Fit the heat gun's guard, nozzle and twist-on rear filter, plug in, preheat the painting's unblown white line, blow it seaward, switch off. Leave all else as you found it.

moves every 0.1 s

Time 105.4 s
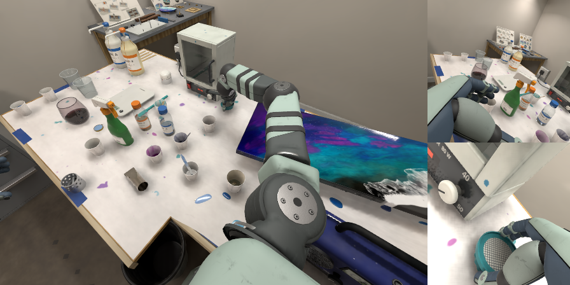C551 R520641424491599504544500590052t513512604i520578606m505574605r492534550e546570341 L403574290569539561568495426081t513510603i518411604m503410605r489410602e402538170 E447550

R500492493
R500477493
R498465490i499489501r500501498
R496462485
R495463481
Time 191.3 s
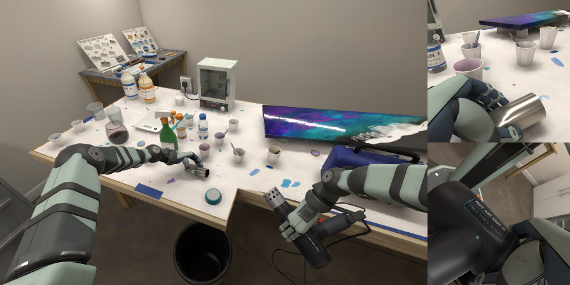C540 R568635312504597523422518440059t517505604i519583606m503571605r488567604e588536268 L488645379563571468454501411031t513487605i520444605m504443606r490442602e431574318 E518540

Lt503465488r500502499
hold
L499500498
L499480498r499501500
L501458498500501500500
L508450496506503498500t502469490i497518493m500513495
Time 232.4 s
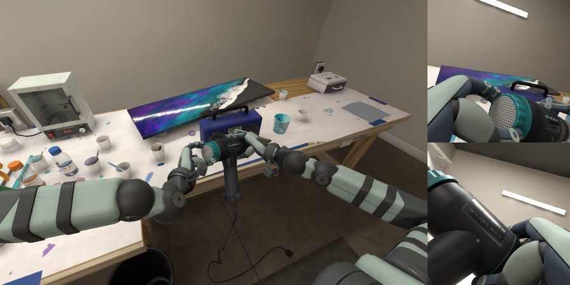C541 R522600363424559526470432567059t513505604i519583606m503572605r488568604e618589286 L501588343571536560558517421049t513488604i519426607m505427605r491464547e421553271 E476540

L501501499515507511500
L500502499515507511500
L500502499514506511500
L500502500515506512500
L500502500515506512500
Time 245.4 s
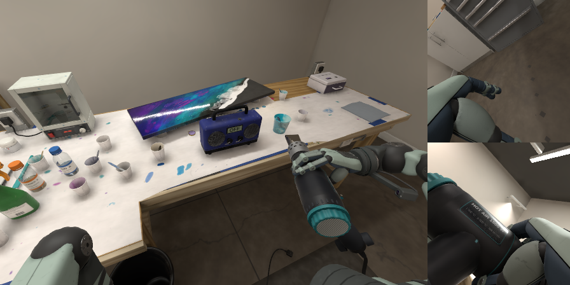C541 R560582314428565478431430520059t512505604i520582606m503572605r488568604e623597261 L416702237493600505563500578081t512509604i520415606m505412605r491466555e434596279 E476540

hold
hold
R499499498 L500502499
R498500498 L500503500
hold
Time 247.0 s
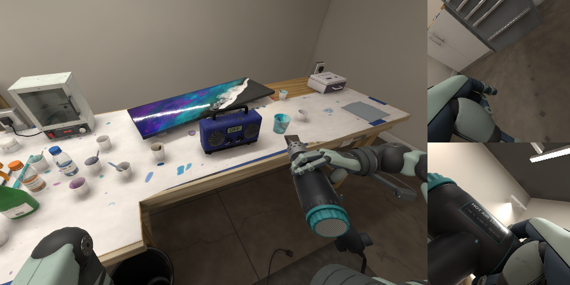C541 R559582314428565478431430520059t512505604i520582606m503572605r488568604e623597261 L416702237493600505563500578061t512511603i513411604m505464563r491466555e434596279 E476540

B499499503
B495497510
B490495521
B485491533
B480488544
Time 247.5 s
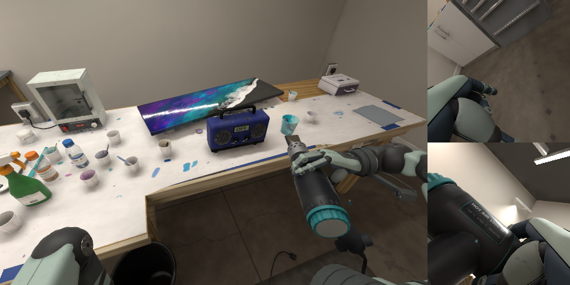C541 R559582313428566478431430520059t512505604i520582606m503572605r488568604e623597259 L416702237493600505563500578061t512511603i513411604m505463563r491466555e435596281 E476540

B475485554
R501499498 B472483561
B469480569
B466478576
B464477580
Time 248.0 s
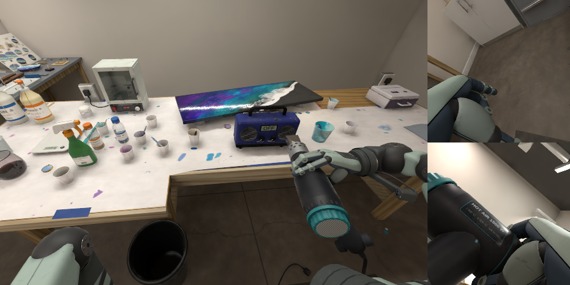C541 R559582313428566478431431520059t512505604i520582606m503572605r488568604e623597259 L416702237493600505563500578061t512511603i513411604m505463563r491466555e435596283 E476540

B463476583
B464477582
B464477582
B465477579
B467478574
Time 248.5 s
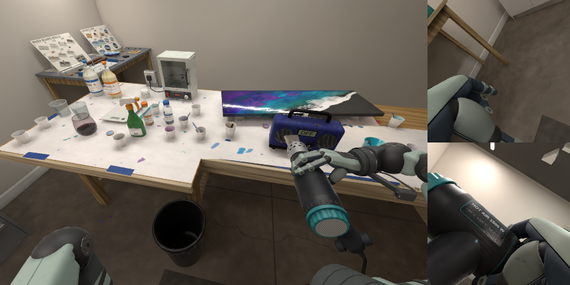C541 R559582314428566478431431520059t512505604i520582606m503572605r488568604e623597259 L416702238493600505563500578061t512511603i513411604m505463563r491466555e434596283 E476540

B470481568
B473483560
B477486551
B481488542
L500501502 B486491531
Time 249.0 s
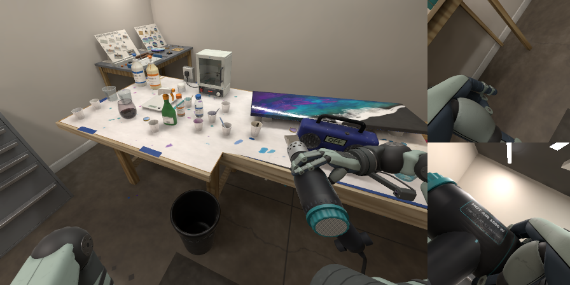C540 R559582315428566479431431520059t512505604i520582606m503572605r488568604e624597264 L416703239493600506563500578061t512511603i513411604m505463563r491466555e435596284 E476540

B491494520
B496497509
B497497503
B493493504
B486487508
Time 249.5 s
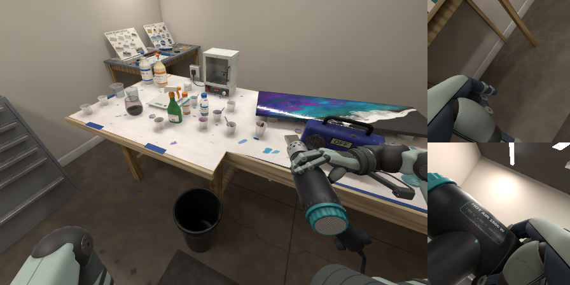C540 R560582315428566478431431520059t512505604i520582606m503572605r488568604e625597263 L417703239494600505563500578061t512511603i513411604m505463563r491466555e436595281 E476540

R505500499500500499500 B479481511
R505500499 B473475513
B468470516
B464466518
B459462521
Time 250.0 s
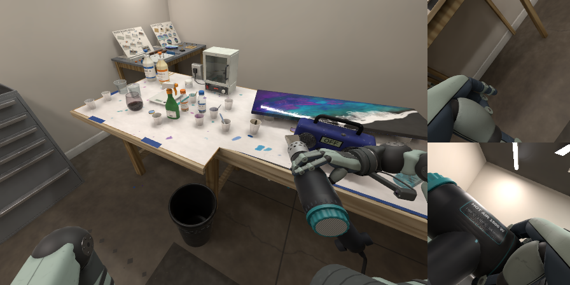C540 R560582314428566479431431520059t512505604i520582606m503572605r488568604e622597262 L416702238493600505563500578061t512511603i513411604m505463563r491466555e433595282 E476540

B456458523
B453455524
B450452525
B448451527
B447450528
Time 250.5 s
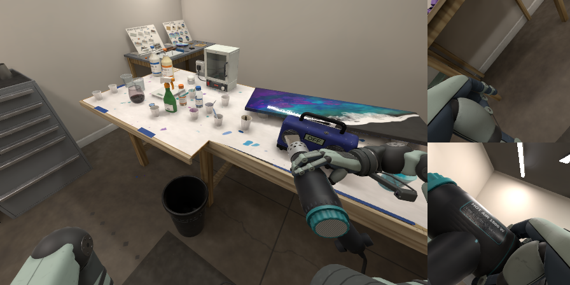C541 R559582314428566479431431520059t512505604i520582606m503572605r488568604e620597261 L416702237493600505563500578061t512511603i513411604m505463563r491466555e431596282 E476540

B446449528
B446450527
B448451526
B449451526
B452454525
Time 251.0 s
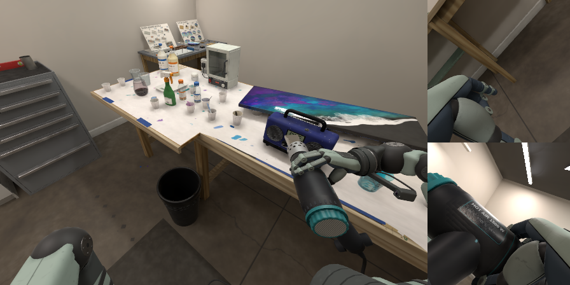C541 R559582314428566479431431520059t512505604i520582606m503572605r488568604e620597262 L416702238493600505563500578061t512511603i513411604m505463563r491466555e431596282 E476540

B454456524
B458460522
B462465519
B466469517
B472474514
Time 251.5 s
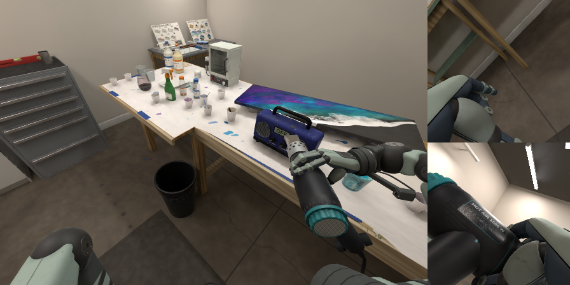C540 R559582314428566478431431520059t512505604i520582606m503572605r488568604e621597262 L415702238493600505563500578061t512511603i513411604m505463563r491466555e432596281 E476540

B477478512
B483484509
B489490506
B495495502
B498497497
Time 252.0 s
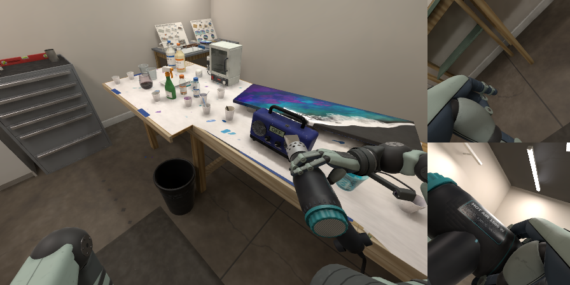C541 R559582314428566478431431520059t512505604i520582606m503572605r488568604e622597262 L415702238493600505563500578061t512511603i513411604m505463563r491466555e433596279 E475540

B498496489
B496493481
B494489472
B492486463
B491483456
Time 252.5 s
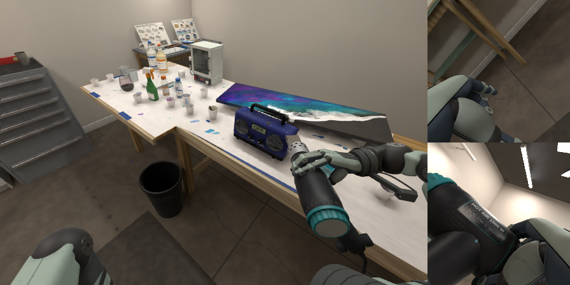C541 R559582313428566478431431520059t512505604i520582606m503572605r488568604e622597263 L416702237493600505563500578061t512511603i513411604m505463563r491466555e432596278 E476540

B489480449
B487477442
B485475435
B484473429
B483471424
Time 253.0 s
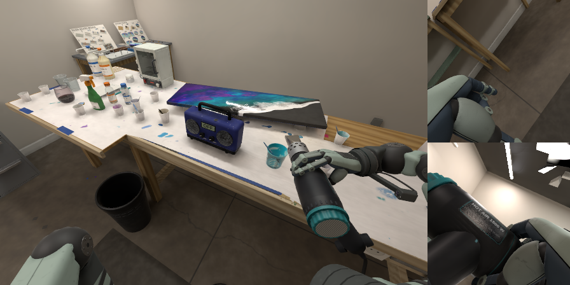C541 R559582313428566478431431520059t512505604i520582606m503572605r488568604e620597264 L416702237493600505563500578061t512511603i513411604m505463563r491466555e431596277 E476540

B482470421
B481469418
B481468416
B480467414
B480468414
